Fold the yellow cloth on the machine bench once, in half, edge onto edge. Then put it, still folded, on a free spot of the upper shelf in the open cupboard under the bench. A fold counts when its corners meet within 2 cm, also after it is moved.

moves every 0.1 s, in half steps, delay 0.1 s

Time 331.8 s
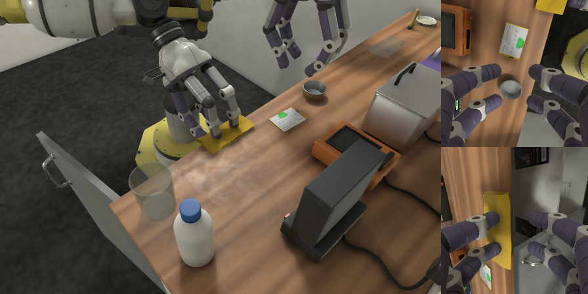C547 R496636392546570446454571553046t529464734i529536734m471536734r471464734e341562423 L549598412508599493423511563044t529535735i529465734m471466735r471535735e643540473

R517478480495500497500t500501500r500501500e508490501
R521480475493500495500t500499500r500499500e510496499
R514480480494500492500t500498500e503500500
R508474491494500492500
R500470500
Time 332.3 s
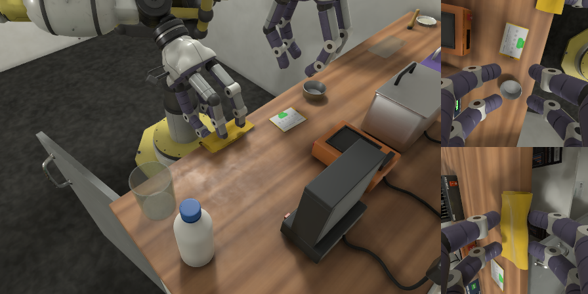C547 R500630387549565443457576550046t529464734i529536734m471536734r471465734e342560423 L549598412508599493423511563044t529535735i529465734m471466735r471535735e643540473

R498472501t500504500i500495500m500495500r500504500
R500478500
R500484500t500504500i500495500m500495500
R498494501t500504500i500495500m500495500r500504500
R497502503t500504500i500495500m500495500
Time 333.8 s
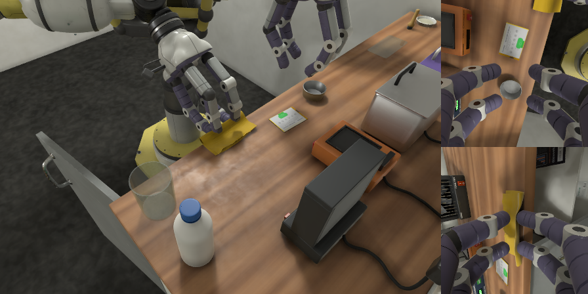C547 R498627389550565442458576549009t529482734i529516735m471516735r471479734e340560423 L549598412508599493423511563044t529535735i529465734m471466735r471535735e643540473

R497506503t500505500i500495500m500495500r500504500
R497506503t500506500i500495500m500495500r500505500
R497506503t500506500i500495500m500495500r500505500
R497504503t500506500i500494500m500495500r500505500
Rt500504499i500497499m500495500r500506500
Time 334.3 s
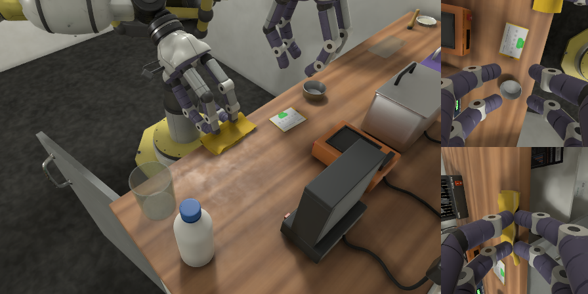C547 R497629390550565442458576549000t529487736i529512736m471510735r471484735e340561423 L549598412508599493423511563044t529535735i529465734m471466735r471535735e643540473

Rt500503498m500495499r500507499
Rm500496499r500508499
Rt500513495i500483493m500485493r500515493
R500498500t500521491i500472487m500472486r500526487
R503484495t500528487i500462480m500462479r500536480e504478505
R505466490503500503500t500527486e508466506
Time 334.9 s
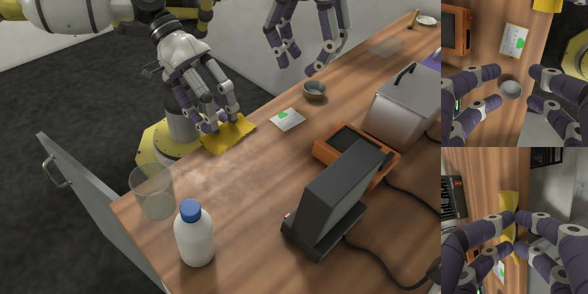C547 R497629390550565442458576549000t530488736i529512736m471510736r471485736e339561423 L549598412508599493423511563044t529535735i529465734m471466735r471535735e643540473

R505454488505500506500e509460508
R504450489508500506500e511458509
R502452490509500508500
R501454492509500508500
R499470496
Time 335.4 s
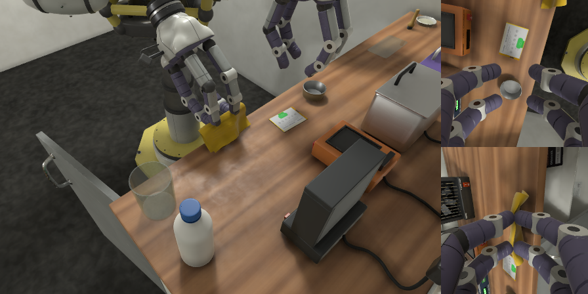C547 R498617387546570446454571553000t530489736i529512736m471509736r471485736e342551425 L549598412508599493423511563044t529535735i529465734m471466735r471535735e643540472

hold
hold
hold
R500500500
hold
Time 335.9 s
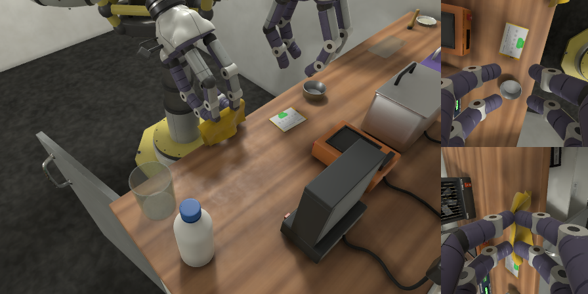C547 R498615387545572447453570555000t530489736i529512736m471509736r471485736e342549426 L549598412508599493423511563044t529535735i529465734m471466735r471535735e643540473

hold
hold
hold
hold
hold
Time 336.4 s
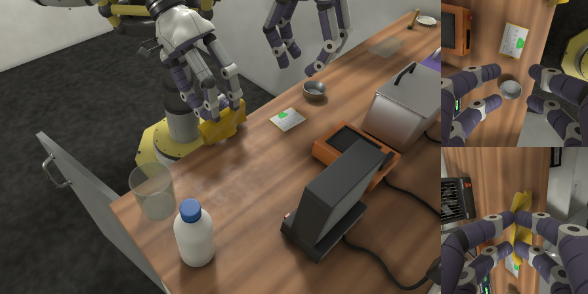C547 R498615387545572447453570554000t530489736i529512736m471509736r471485736e342549426 L549598412508599493423511563044t529535735i529465734m471466735r471535735e643540473

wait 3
R484502516
R466506531501500502500
R449512545
R443520551e449496511
R447542545504500502500
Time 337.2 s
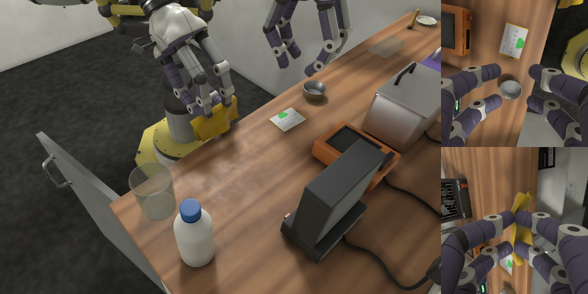C547 R490617394545572447453569555000t530489736i529512736m471509736r471485736e334549427 L549598412508599493423511563044t529535735i529465734m471466735r471535735e644540473

R455560530507500505500
R470582515
R483592499505500506500e498542488
R494598492505500506500e511548485
R500598487e511550485
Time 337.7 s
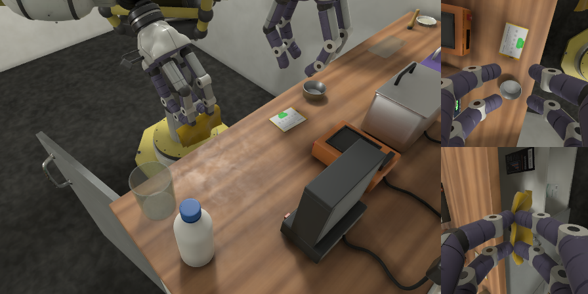C547 R482632399544574449452567556000t530489736i529512736m471509736r471485736e329556426 L549598412508599493423511563044t529535735i529465734m471466735r471535735e644540473

R501598486e511560485
R506598485e510560487
R511598483499500498500e515568487 Le500502500
R517600480497500497500e518576487
R522590476496500495500e518576490
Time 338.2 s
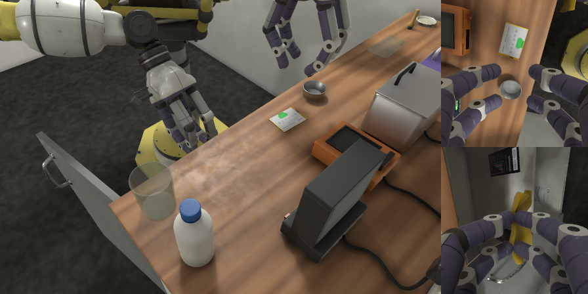C547 R483659395542576450451565557000t530489736i529512736m471509736r471485736e333572422 L549599412508599493423511563044t529535735i529465734m471466735r471535735e643541472

R522594476496500495500e522576492
R533578459493500495500
R541566452493500495500
R550548442492500494500
R554538436492500494500e541542496
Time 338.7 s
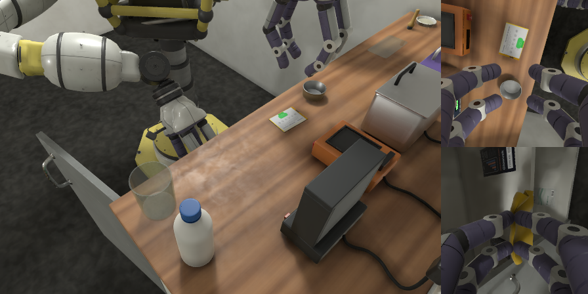C547 R491680386545572447453569555000t530489736i529512736m471509736r471485736e340590420 L549598412508599493423511563044t529535735i529465734m471466735r471535735e643540472

R555532435492500494500e543538498
R557530434494500492500e544542499
R555534435494500492500e543546501
R555532435491500492500e544546502
R555530435491500492500e548546504
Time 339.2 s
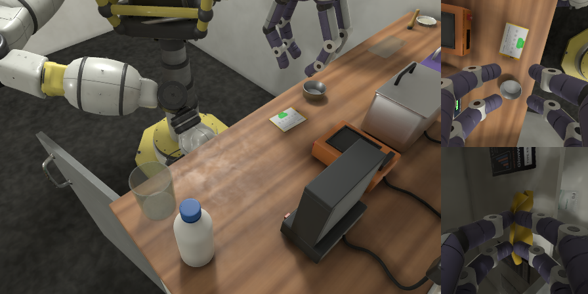C547 R505690369548568444456574551000t530489736i529512736m471509736r471485736e352600420 L549598412509599493423511563044t529535735i529465734m471466735r471535735e643540472

R554532436491500492500e545548507
R549532443e548542507
R535532458e539534506
R516528481501500502500e524516503
R497526505507500505500e508498501
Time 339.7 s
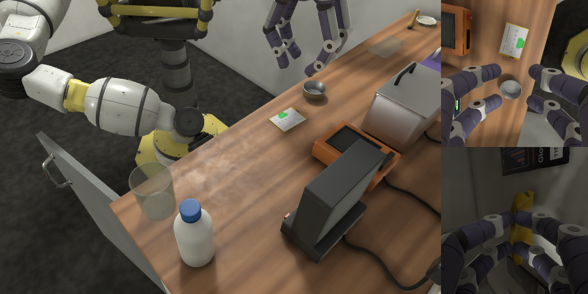C547 R518698354550563441459577548000t530489736i529512736m471509736r471485736e365609421 L549598412509599493423511563044t529535735i529465734m471466735r471535735e643540472

R484522516508500506500e502488499
R484522516509500508500
R484522516509500508500
R487520516509500508500
R484520516511500509500
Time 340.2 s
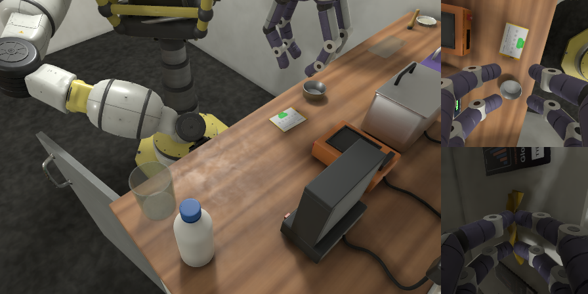C547 R516705357547570446454572553000t530489736i529512736m471509736r471485736e366607421 L549598412508599493423511563044t529535735i529465734m471466735r471535735e643540473

R489518515511500509500
R492512509
hold
hold
hold
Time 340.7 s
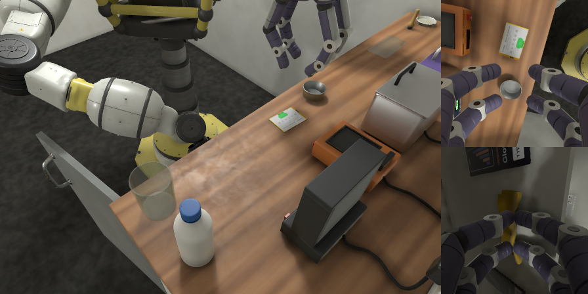C547 R513709361543575450451566557000t530489736i529512736m471509736r471485736e367606420 L549598412508599493423511563044t529535735i529465734m471466735r471535735e643540473

hold
R500498500i500462480m500464480
R500496500t500517491i500474486m500476486r500525487
R497496505t500498496i500497495m500500495r500504495
R491496511501500502500t500485499i500514499m500516499r500489499
R486496517503500503500t500484500i500517500m500519500r500485500
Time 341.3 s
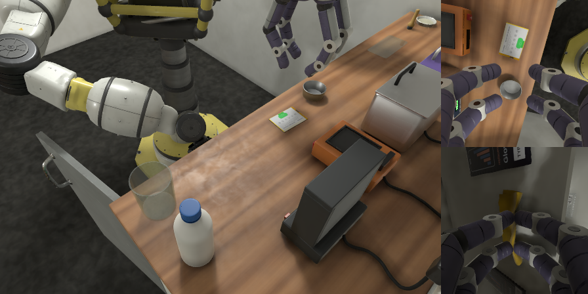C547 R512708361543575450451566557000t530487733i529512733m471511733r471486733e366605420 L549598412508599493423511563044t529535735i529465734m471466735r471535735e643540473

R481494521504500505500t500486502i500518502m500518502r500484502e489480496
R479496525505500503500t500495501i500507501m500508501r500493501e486480496
R475494526505500503500t500495500i500506500m500505500r500495500e482480497
R466486537m500504500r500496500
R459476548503500503500t500495500i500505500m500505500r500495500
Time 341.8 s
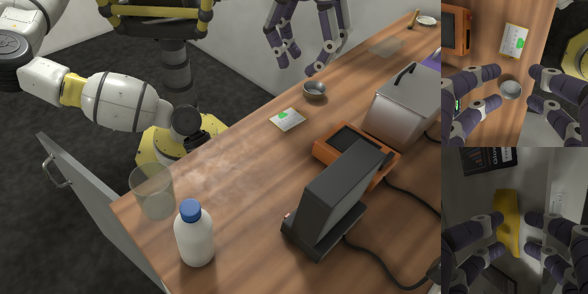C547 R508707367541578452449563559033t530470735i529529735m471529735r471471735e363602420 L549598412508599493423511563044t529535735i529465734m471466735r471535735e643540473

R450464550t500486500i500515500m500515500r500485500
R446454548t500482500i500518500m500518500r500482500e446460498
R439442546500500500500e438452500
R440436543e430450504
R439436539e433454507
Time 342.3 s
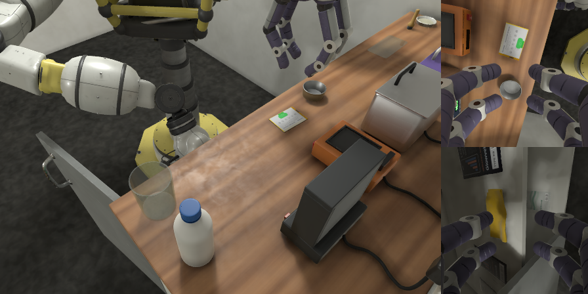C547 R493695381541577451450564558074t530450735i529549735m471549735r471451735e344592420 L549598412508599493423511563044t529535735i529465734m471466735r471535735e644540473

R439436539501500502500e437450509
R439436539500500500500e434448511
R443436538e441450513
R452448530e451460513
R466462521501500502500e467468510
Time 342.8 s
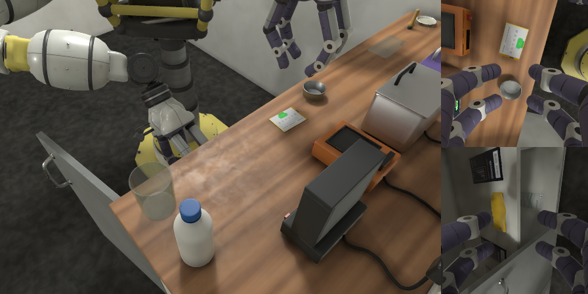C547 R478680390542576451450565558075t530449735i529550735m471550735r471450735e330583422 L549598412508599493423511563044t529535735i529465734m471466735r471535735e644540473

R482480510e484480506
Re496488501
R502498499
hold
R502496499
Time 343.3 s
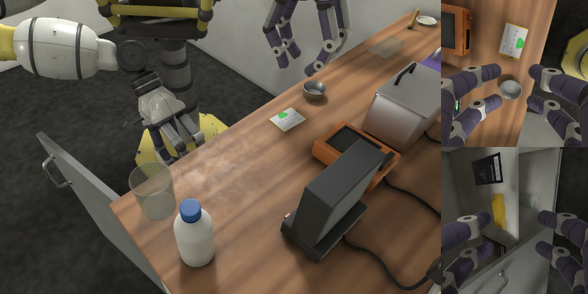C547 R474675393542577451450564558076t530449735i529550735m471550735r471450735e325579424 L549599412508599493423511563044t529535735i529465734m471466735r471535735e643541473

hold
hold
hold
hold
hold
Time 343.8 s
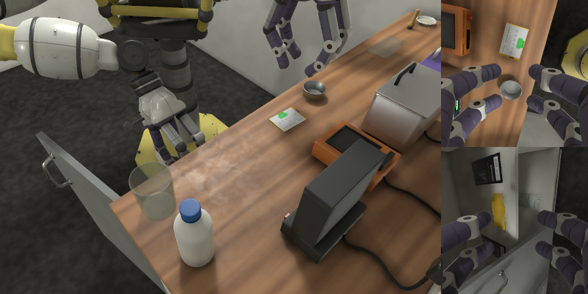C547 R474675393542577451450564558076t530449735i529550735m471550735r471450735e326579424 L549598412508599493423511563044t529535735i529465734m471466735r471535735e643540473

hold
hold
hold
hold
hold
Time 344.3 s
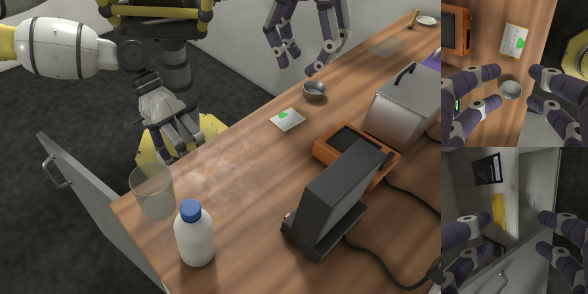C547 R474675393542577451450564558076t530449735i529550735m471550735r471450735e326579424 L549598412508599493423511563044t529535735i529465734m471466735r471535735e643540473

hold
hold
hold
hold
hold
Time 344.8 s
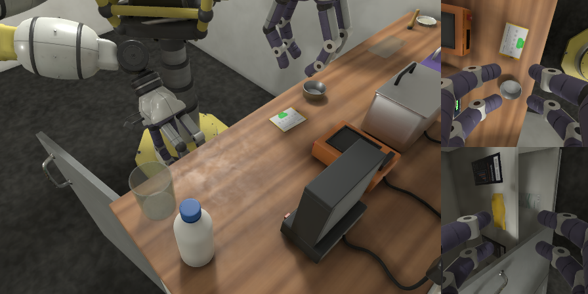C547 R474675393542577451450564558076t530449735i529550735m471550735r471450735e326579424 L549598412508599493423511563044t529535735i529465734m471466735r471535735e643540473

done
